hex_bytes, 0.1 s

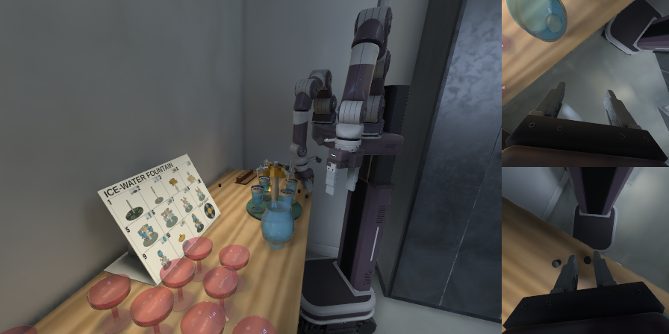R 299 453 1074, 32 94 15, 39 2 -92, 31. L 277 265 633, -1 100 -1, 89 1 45, 73. Base. Camera 507, 0 30 95, 100 -1 0

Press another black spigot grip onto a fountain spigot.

7FD80180B800800800AC0800800800800800800393800800800
